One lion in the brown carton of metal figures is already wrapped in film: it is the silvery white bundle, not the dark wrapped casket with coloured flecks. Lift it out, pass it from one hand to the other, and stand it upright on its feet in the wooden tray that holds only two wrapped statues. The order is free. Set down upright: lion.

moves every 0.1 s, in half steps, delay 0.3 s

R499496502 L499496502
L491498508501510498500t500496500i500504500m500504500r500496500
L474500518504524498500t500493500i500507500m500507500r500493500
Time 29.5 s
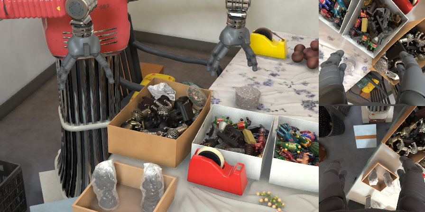C530 R445680604500600500596500529126t518426647i518574647m482574647r482426647e369633633 L559687642500600500404500472126t518574647i518426647m482426647r482574647e570639723

R500498503 L458502530505540497500t500490500i500510500m500510500r500490500
L446504538508552497500t500490500i500510500m500510500r500490500
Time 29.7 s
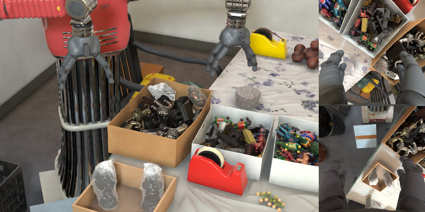C530 R445680604500600500596500529126t518426647i518574647m482574647r482426647e369633633 L558687643500600501403500474126t518573647i518427647m482427647r482573647e570639723

L441506541508558497500t500491500i500511500m500511500r500489500
L435508542510564498500t500493500i500511500m500511500r500489500
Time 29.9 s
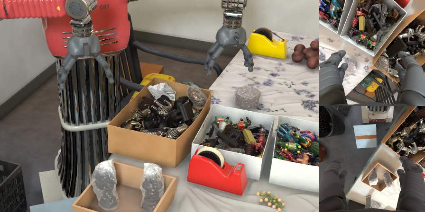C530 R445680604500600500596500529126t518426647i518574647m482574647r482426647e369633633 L554688646502600503401502489118t518567647i518433647m482433647r482567647e570640724

L435512545513564498500t500495500i500511500m500511500r500489500e497494495
L433516545514566499500t500495500i500511500m500511500r500489500
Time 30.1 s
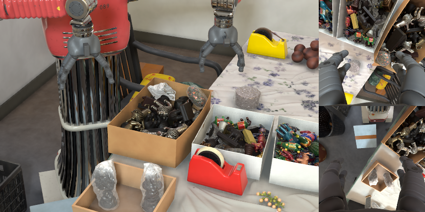C530 R445680604500600500596500529126t518426647i518574647m482574647r482426647e369633633 L547689650504600505401504511105t518560647i518440647m482440647r482560647e571640724

L434518543513564500500t500494500i500511500m500511500r500489500
L435524545514562502500t500493500i500504500m500504500r500496500
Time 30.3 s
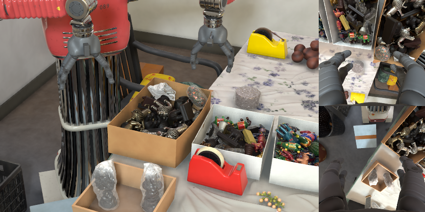C530 R445680604500600500596500529126t518426647i518574647m482574647r482426647e369633633 L540691655507599508407504536094t518557647i518446647m482446647r482554647e571640724

L437526543517562502500t500492500i500504500m500504500r500495500
R499496502 L434530543517562502500t500491500i500503500m500503500
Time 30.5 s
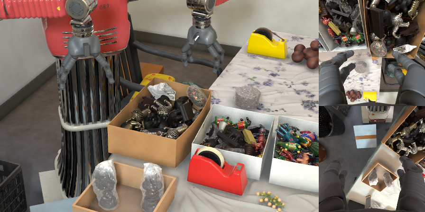C530 R445680604500600500596500529126t518426647i518574647m482574647r482426647e369633633 L533693659510599511419502558084t518553647i518453647m482453647r482547647e570640723

L434532543517562504500t500499500i500508499m500508499r500492499
L434536546519564506500t500487499i500526496m500526496r500474496e485508466
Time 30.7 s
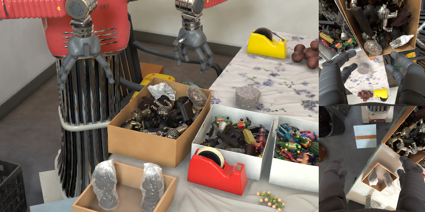C530 R445680604500600500596500529126t518426647i518574647m482574647r482426647e369633633 L526696664513598514435497576078t518549647i518455647m482455647r482545647e569641720

L437540543519562506500t500501500i500500499m500500499r500501500e481508460
L438542542519558506500t500499500i500494501m500494501r500507501
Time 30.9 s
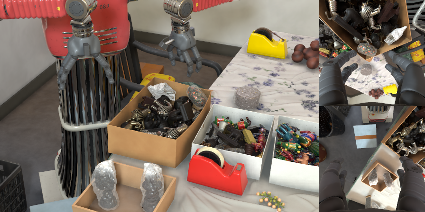C530 R445680604500600500596500529126t518426647i518574647m482574647r482426647e369633633 L519700669515597517455491589070t518544647i518458647m482458647r482542647e568642717

L443540538518552507500t500499500i500491502m500491502r500509502
L449536535516548509500t500499500i500495501m500495501r500505500
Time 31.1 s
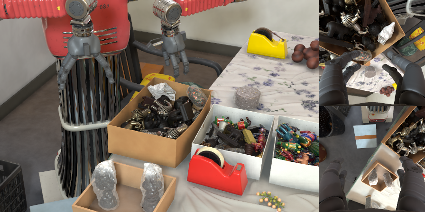C530 R445680604500600500596500529126t518426647i518574647m482574647r482426647e369633633 L512705674518596520478484596052t518539647i518471645m482471645r482529645e566643712

L458530530513538506500t500501500i500497500m500497500r500502500
L466524524510530503500t500502500
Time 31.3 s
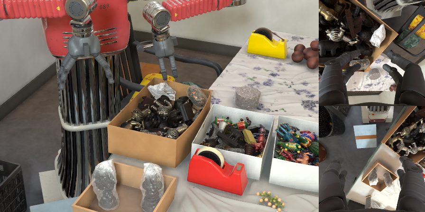C530 R445680604500600500596500529126t518426647i518574647m482574647r482426647e369633633 L506709678520595523498477597065t518542647i518461647m482461647r482540647e563645707

L480512514506518502500
hold
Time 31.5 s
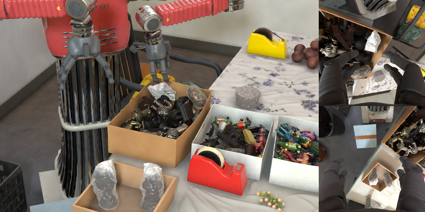C530 R445680604500600500596500529126t518426647i518574647m482574647r482426647e369633633 L501713681522594525514472595065t518541647i518460647m482460647r482540647e561648703

L499498502
L500498500500500500500
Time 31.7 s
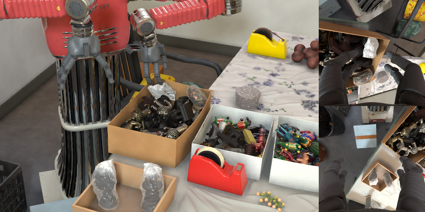C530 R445680604500600500596500529126t518426647i518574647m482574647r482426647e369633633 L498715683523594525521470593068t518542647i518458647m482458647r482541647e559649701

hold
hold
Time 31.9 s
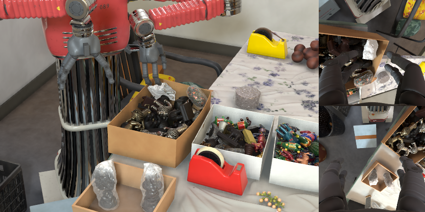C530 R445680604500600500596500529126t518426647i518574647m482574647r482426647e369633633 L498715683523594525522470593068t518542647i518458647m482458647r482541647e559649701

hold
L500496503
